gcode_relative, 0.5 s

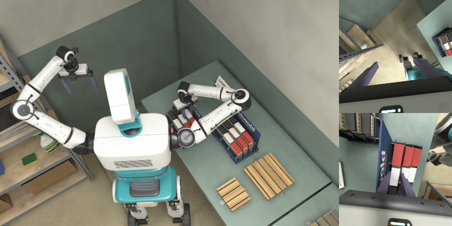R 334 -253 122, 2 -3 -100, -47 88 -4, 33. L 347 269 411, 0 0 -100, 0 -100 0, 128. Base. Camera -654 -259 1716, 53 6 -84, -2 -100 -8

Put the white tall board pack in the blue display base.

T1 G91 G1 X-0.2 Y0.6 Z81.1
